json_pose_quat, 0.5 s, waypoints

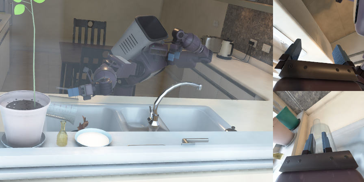R 319 -1026 347, -68 -70 -21, -62 70 -35, 22. L 452 -82 411, 0 0 -100, 0 100 0, 94. Camera 1223 -2114 919, -42 84 -35, 86 49 14
{"right": {"position": [0.319, -1.026, 0.347], "rotation": [0.526, 0.168, -0.758, 0.348], "gripper": 0.022}, "left": {"position": [0.452, -0.082, 0.411], "rotation": [0.000, 0.000, 1.000, -0.001], "gripper": 0.094}}

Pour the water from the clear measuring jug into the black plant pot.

{"right": {"position": [0.298, -1.020, 0.343], "rotation": [0.483, 0.128, -0.804, 0.321], "gripper": 0.000}, "left": {"position": [0.451, -0.081, 0.411]}}
